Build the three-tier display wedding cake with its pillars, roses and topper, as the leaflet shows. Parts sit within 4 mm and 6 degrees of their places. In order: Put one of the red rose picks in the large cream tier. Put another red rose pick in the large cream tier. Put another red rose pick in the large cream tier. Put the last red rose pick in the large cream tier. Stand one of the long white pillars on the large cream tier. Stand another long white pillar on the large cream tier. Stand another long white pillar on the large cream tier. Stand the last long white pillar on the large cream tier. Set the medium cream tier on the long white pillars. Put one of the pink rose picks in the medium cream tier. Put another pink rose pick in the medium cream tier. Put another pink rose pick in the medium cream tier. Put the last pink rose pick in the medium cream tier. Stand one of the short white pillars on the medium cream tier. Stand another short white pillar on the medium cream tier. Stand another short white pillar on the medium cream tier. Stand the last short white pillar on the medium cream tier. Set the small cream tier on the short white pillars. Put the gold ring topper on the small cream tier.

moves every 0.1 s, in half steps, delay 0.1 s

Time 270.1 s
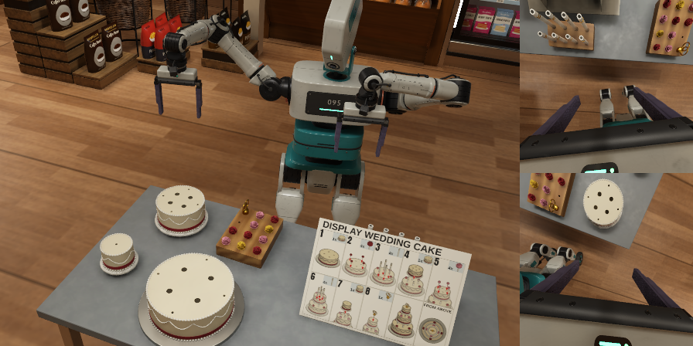C536 R435716634500600500401500514128e463660703 L589723591500600500401500514128e662669601

hold
R500502500
R501506502499502498500
R503516503498504494500
R507528504498506492500e484526511
R511538503497506490500e477538513
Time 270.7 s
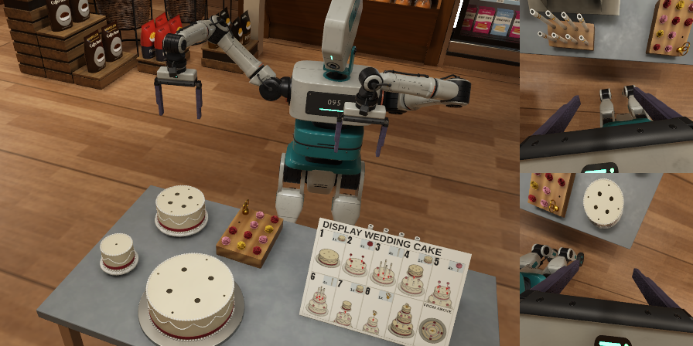C536 R435718635502600500401502515128e462661704 L589723591500600500401500514128e662669601

R517548501498508486500e473544514
R524556497497508482500e470552511
R535562490497506482500e467562508
R547566482498506480500e465570502
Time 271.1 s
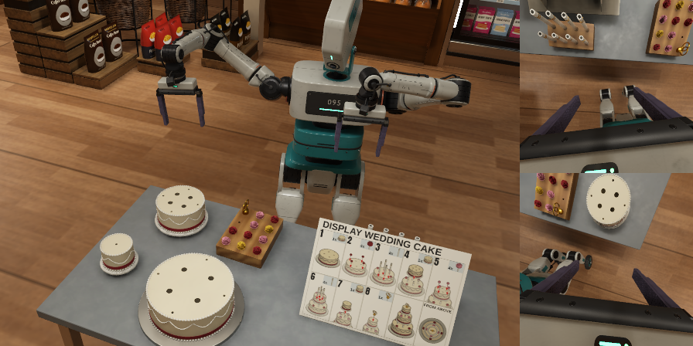C536 R439728635512599497403512521128e456671707 L589723591500600500401500514128e662669601

R559568474498504480500e465574494
R571566467498500480500e464582483
R586558460499496482500e466580470
R599550454499492484500e470574455
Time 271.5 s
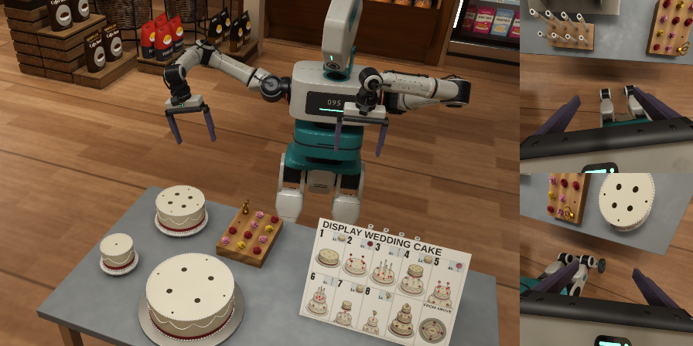C536 R452743629527596494407527523128e448688706 L589723591500600500401500514128e662669601

R609540451500488485500e473572443
R615528452499486488500e476566432
R620518454498484492500e485552421
R620508463498480499500e491538413
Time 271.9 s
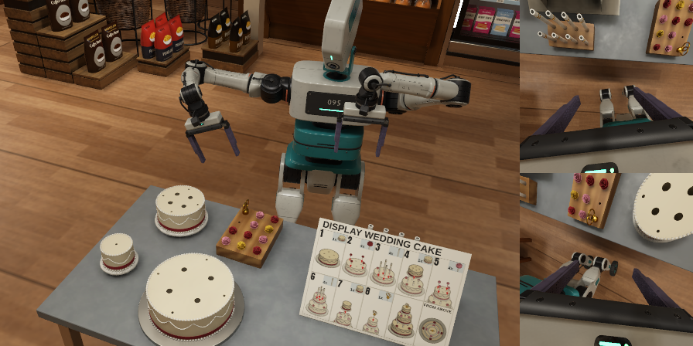C536 R475752618537593496408537515128e442704694 L589723591500600500401500514128e662669601

R617502472497480503500e496524409 Le498498501
R608496479495480506500e503508410
R599492488495480510500e510494412 Le502498501
R589494497493480512500e514482419 Le501500502
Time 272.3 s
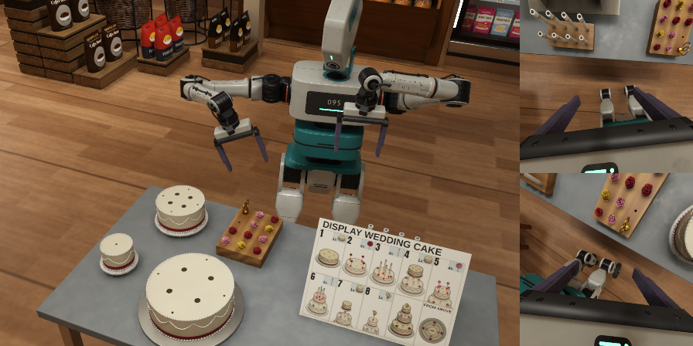C536 R500753611535594500406535500128e441710673 L589723591500600500401500514128e662669601

R576494503492482515500e520472425
R560494507491484517500e522468433
R548496509491486517500e523462443
R538498510491488517500e523462451
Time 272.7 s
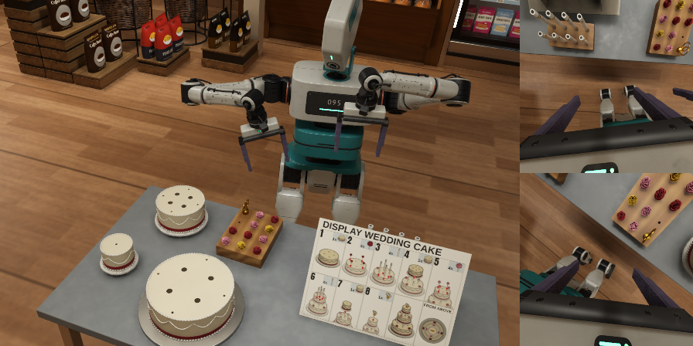C536 R518752610523597499404522485128e445704656 L589723591500600500401500514128e662669601

R528498509492492515500e522464462
R519498509494494514500e518468470
R512500507493494512500e515470479
R507500504496494507500
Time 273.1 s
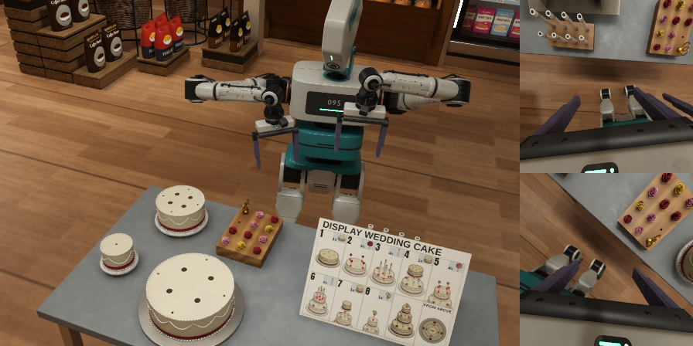C536 R524751612510599494403508478128e450696646 L589723591500600500401500514128e662669601

R505500503497496505500
hold
hold
R499502498499500498460
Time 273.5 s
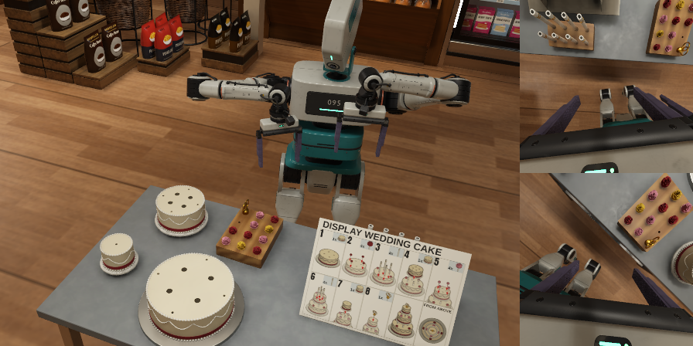C536 R526751613505600492403503475128e452693644 L589723591500600500401500514128e662669601

R500508485495500497460
R499518469489498497460
R497532447481496493460
R496542430474494491460
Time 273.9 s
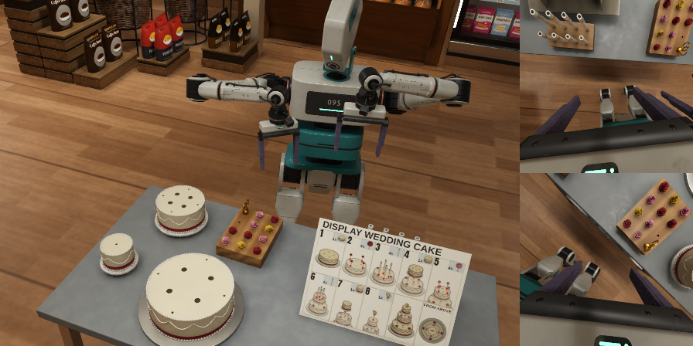C536 R525753609507599488404503474103e451695644 L589723591500600500401500514128e662669601

R496546424471492492460e483528522
R497546420468492491460
R497544420468492491477
R497544420468494491500
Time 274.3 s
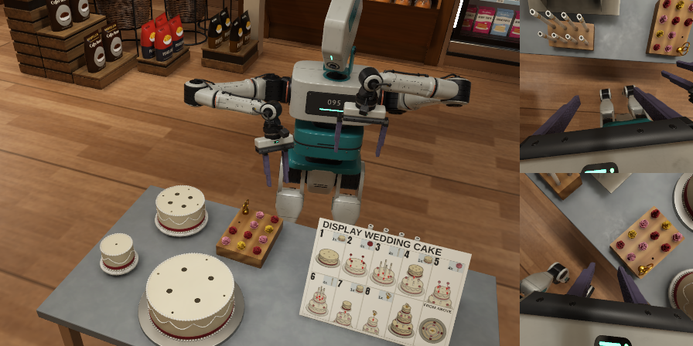C536 R524763593514594469405503468047e448702649 L589723591500600500401500514128e662669601

R497544420468494491500
R497540426470494490500
R496530445477494492500
R498520463484496494500
